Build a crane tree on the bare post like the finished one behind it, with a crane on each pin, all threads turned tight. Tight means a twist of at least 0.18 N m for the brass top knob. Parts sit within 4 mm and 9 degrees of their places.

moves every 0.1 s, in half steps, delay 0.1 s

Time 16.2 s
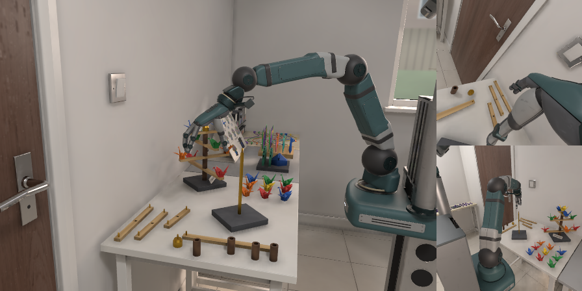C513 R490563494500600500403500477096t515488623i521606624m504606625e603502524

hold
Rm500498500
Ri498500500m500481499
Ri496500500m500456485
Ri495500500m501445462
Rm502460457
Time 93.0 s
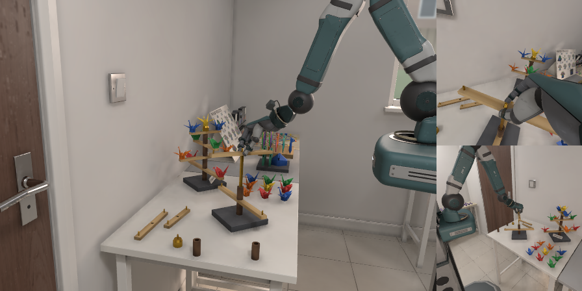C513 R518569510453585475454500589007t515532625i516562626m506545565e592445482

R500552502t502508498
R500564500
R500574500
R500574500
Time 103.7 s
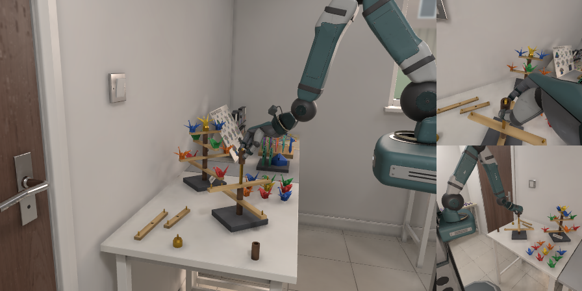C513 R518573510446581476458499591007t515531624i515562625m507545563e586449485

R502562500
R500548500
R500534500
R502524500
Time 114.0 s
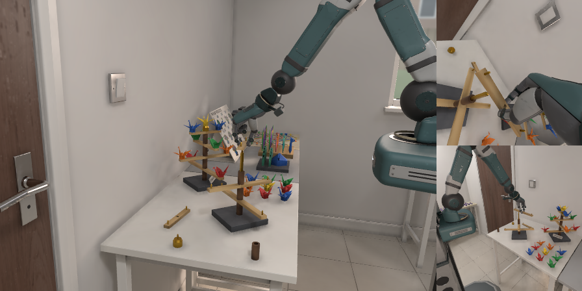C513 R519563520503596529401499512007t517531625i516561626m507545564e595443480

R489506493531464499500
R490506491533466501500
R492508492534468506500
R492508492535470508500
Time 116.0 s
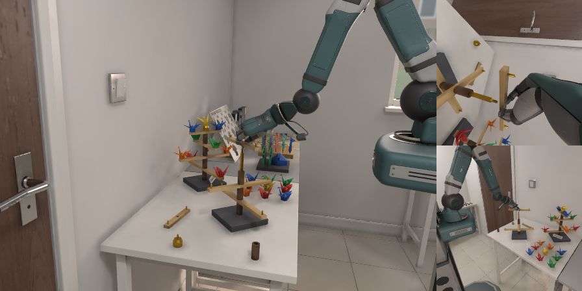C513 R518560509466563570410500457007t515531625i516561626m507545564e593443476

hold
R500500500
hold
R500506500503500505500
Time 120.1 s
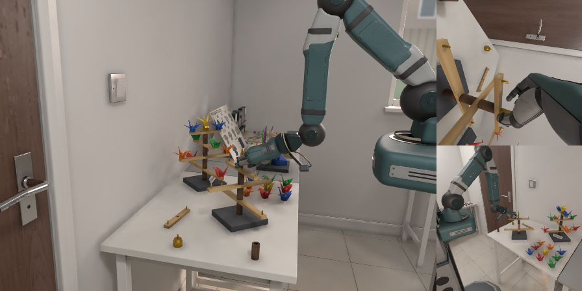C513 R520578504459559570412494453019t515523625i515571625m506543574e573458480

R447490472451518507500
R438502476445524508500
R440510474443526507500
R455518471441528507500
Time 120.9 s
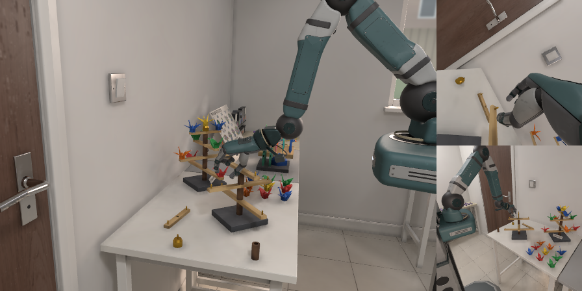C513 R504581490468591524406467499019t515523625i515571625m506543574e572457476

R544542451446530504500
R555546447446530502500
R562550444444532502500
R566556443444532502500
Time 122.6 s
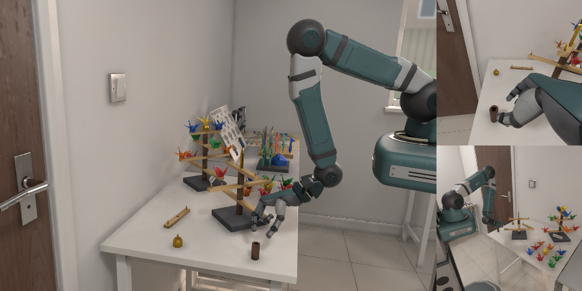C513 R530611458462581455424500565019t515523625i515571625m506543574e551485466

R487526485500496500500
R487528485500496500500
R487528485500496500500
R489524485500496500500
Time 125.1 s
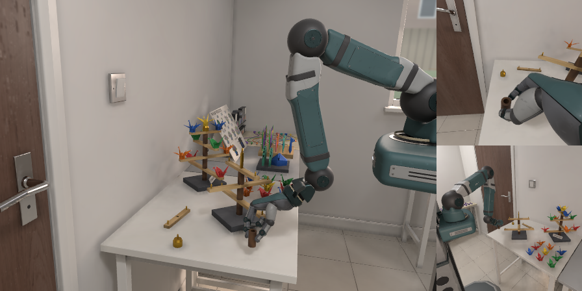C513 R523612454463581454422500562006t515532624i515563625m506544569e552483463

R417420549500512500500
R414424554500512500500m500500497
R420424562500512500500
R429422570500514500500
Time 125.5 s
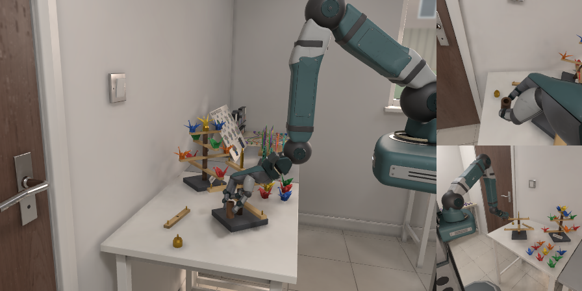C513 R506594464460581456427500568006t515533624i515563625m506544566e562466468

R449418579500516500500m500501498
R476414587500518500500
R510416591502518500500
R537420589502520500500
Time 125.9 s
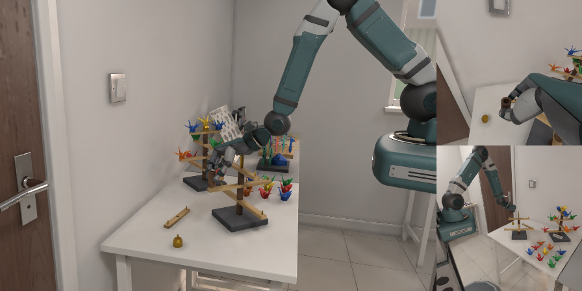C513 R495577479455581461435501576007t515533624i515563625m506545563e573455473

R559426585500522500500
R571432584500522500500
R576442579500522500500
R576454573500522500500
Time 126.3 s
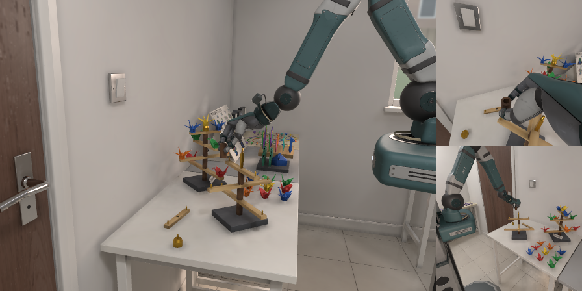C513 R505561497450580468447501585007t515533624i515563625m506545562e591444476

R563474557500518500500
R543498536500512500500
R522510519
R508508510
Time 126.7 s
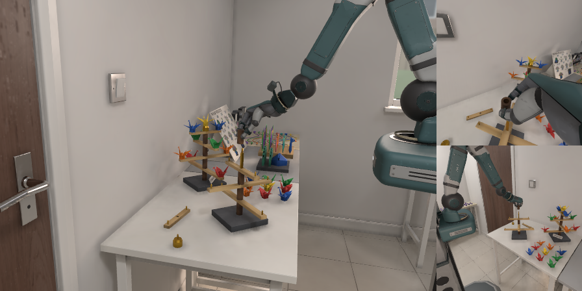C513 R517555509446580475458500591007t515533624i515563625m506545562e602440476

hold
R502500500500500500500
hold
R500504500
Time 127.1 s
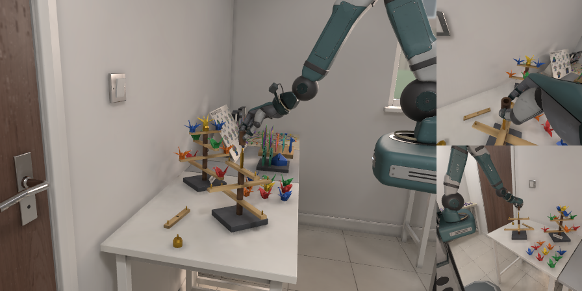C513 R518556510446580475459500591007t515533624i515563625m506545562e601440477

R500510498502498498500
R500514498504496499500
R500516498
R500518500
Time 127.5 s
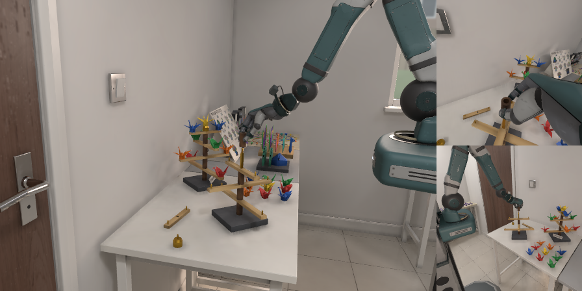C513 R519557510447581476458499591007t515533624i515563625m506545562e600440477

R500518500
R500518500
R500518500
R500520500
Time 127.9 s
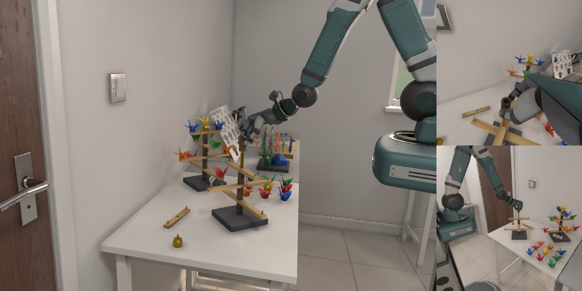C513 R518561510446581476458499591007t515533624i515563625m506545562e597442479

R500520500
R500526500
R500534500
R500538500
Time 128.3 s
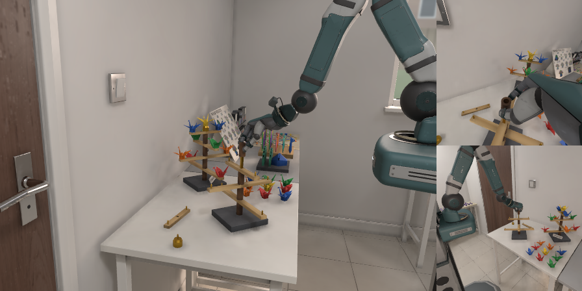C513 R518566509446581476458499591007t515533624i515563625m506545562e592445481

R500538500
R500532500
R500524500
R502516500
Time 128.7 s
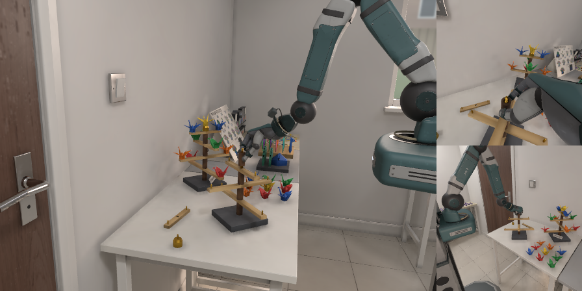C513 R518573509446581476457499590007t515533624i515563625m506545562e585449485

hold
hold
hold
hold
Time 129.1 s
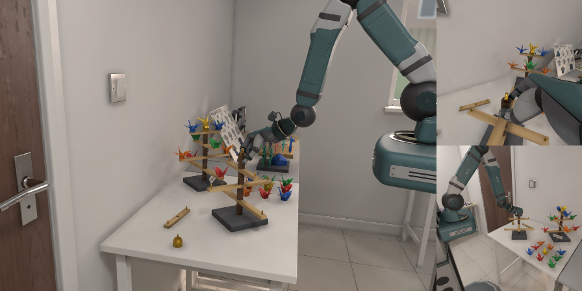C513 R519575509446581476458499591007t515533624i515563625m506545562e584451486

Rt501504499i501495499
Rt499500500i500499500
Rt500498500i500502500
Rt500496500i500504500
Rt500494500i500506500m500500502
Ri500504500m500497504
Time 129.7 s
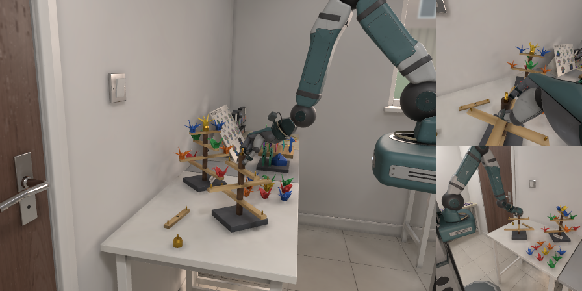C513 R519575509447581476458499591011t515529624i515566626m506545562e584451486

Ri500501500m500498508
Rm500499507
Rm500500506
R500498500m500501504
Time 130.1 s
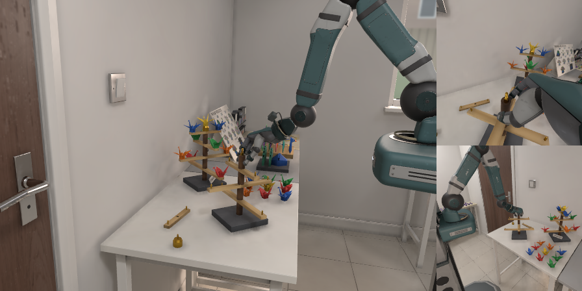C513 R519575509447581476458499591016t515525624i515569626m507543570e584451486

R503492503m500500502
R513480505500502500500m500501502
R519464508
R518448510502502498500
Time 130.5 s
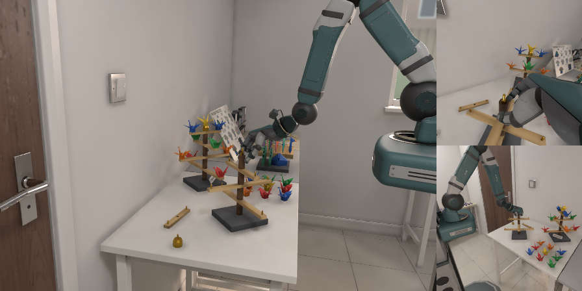C513 R520573510446581477458499591016t515525624i515569626m507543574e586449485

R498436510505496495500
R464424506509484488500
R430424500514474483500
R410432498517468479500
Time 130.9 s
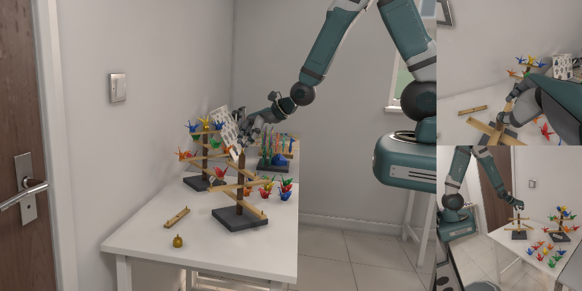C513 R517559512453585478452497588016t515525624i515569626m507544574e597442480

R400452496519464480500
R399474493519464480500
R403510492517466481500
R408550491516468483500
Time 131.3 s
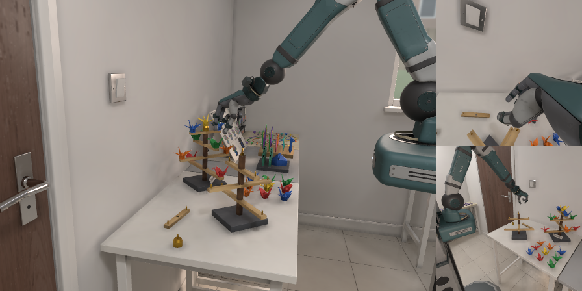C513 R497551511472594480431495572016t515525624i515569626m507544574e595443478

R415584493514472485500
R428604494513476489500
R440614494510478492500
R448618494510482492500
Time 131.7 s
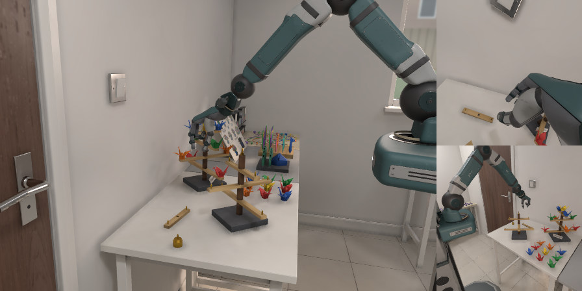C513 R481568510486598485418497557016t515525624i515569626m507544574e576455482

R452620495508484494500
R455622498508484494500
R460618497507486495500
R466612496507488497500
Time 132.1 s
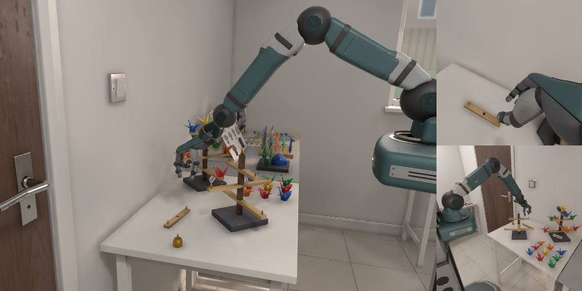C513 R471593510494599490411500546016t515525624i515569626m507544574e560474486

R476596497504492499500
R484576498502494498500
R492548498
R498522500
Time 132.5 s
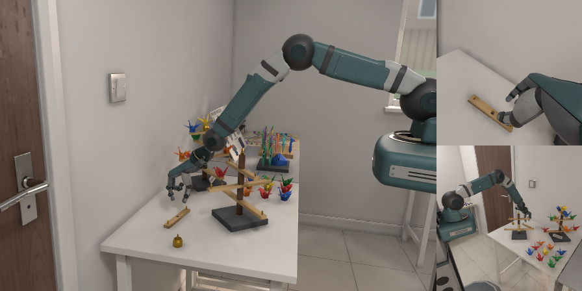C513 R466611509497600493408501540016t515525624i515569626m507544574e552492487

hold
hold
R500510500
R500520500
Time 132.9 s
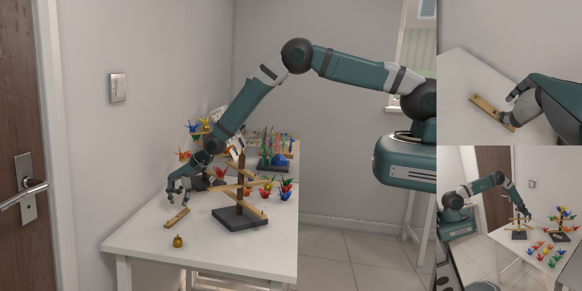C513 R466613509497600493408500540016t515525624i515569626m507544574e551494487

R500528498
R500534498
R498534498
R498534498
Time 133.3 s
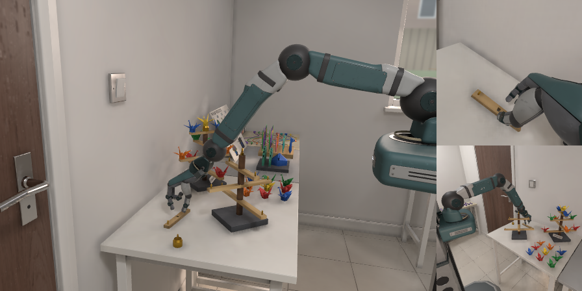C513 R466619508497600492408500540016t515525624i515569626m507544574e550498487

R498530498500498500500
R500526498
R500514500
hold
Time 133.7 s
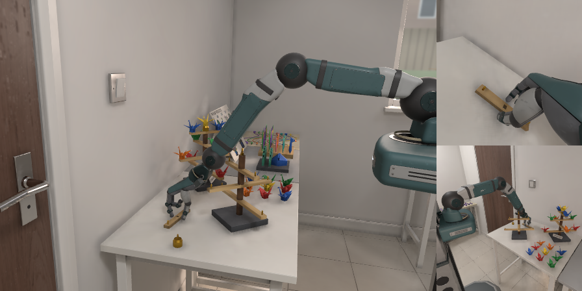C513 R466625508497600493408500540016t515525624i515569626m507544574e549504487

R500502500
R500502500500500500500
Rt500505500i500495500
hold
R500502498t500505500i500494500
Rt500505500i501493500
